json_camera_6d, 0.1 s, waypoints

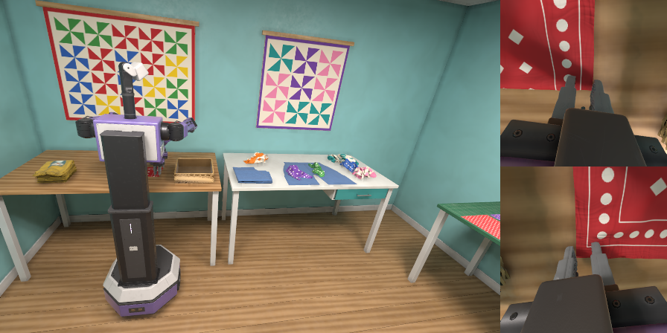R -740 -5 2011, -13 92 38, -94 1 -34, 23. L -723 51 1882, -13 91 39, 99 15 0, 23. Base. Camera 881, 9 -91 -39
{"right": {"position": [-0.740, -0.005, 2.011], "rotation": [0.313, 0.401, -0.861, -0.941, 0.008, -0.338], "gripper": 0.023}, "left": {"position": [-0.723, 0.051, 1.882], "rotation": [0.060, -0.389, 0.919, 0.989, 0.146, -0.003], "gripper": 0.023}, "base": [0.000, 0.000, 0.000]}

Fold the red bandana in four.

{"right": {"position": [-0.739, -0.010, 2.011], "rotation": [0.465, 0.383, -0.798, -0.878, 0.080, -0.473], "gripper": 0.023}, "left": {"position": [-0.723, 0.046, 1.880], "rotation": [0.222, -0.357, 0.907, 0.967, 0.201, -0.158], "gripper": 0.023}, "base": [0.000, 0.000, 0.000]}
